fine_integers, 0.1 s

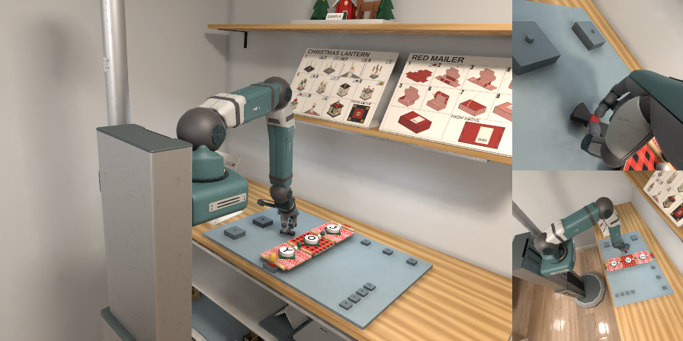R 581 122 903, 1 -2 -100, 97 23 0, 3, tips 18 33 107, 18 59 108, 7 44 64. Base. Camera -484 -718 1582, 68 66 -30, 71 -70 5
58085,12243,90341,19369,24490,-156,331,1826,3294,10653,1839,5850,10821,671,4399,6368,0,0,0

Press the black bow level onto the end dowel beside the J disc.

58449,11992,92330,19365,24508,-137,0,1870,3595,10416,1933,5405,10569,669,4394,6302,-1,0,0
